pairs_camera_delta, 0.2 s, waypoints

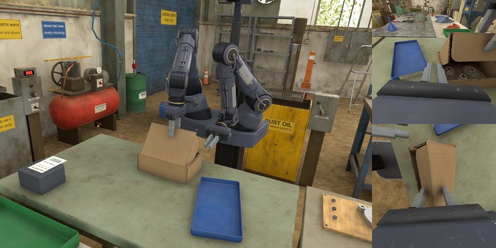R -52 35 1166, -9 96 28, -42 22 -88, 43. L 98 93 1173, -51 56 -66, -85 -19 49, 12. Base. Camera 612, 6 -94 -34

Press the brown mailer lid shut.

R: position x=+9 y=+22 z=+31 rotation rx=-15.3 ry=-3.3 rz=+6.5 grip=-1 | L: position x=+14 y=-8 z=-29 rotation rx=+3.2 ry=+17.2 rz=-2.0 | base forward=+0 left=+0 turn_left=+0.0
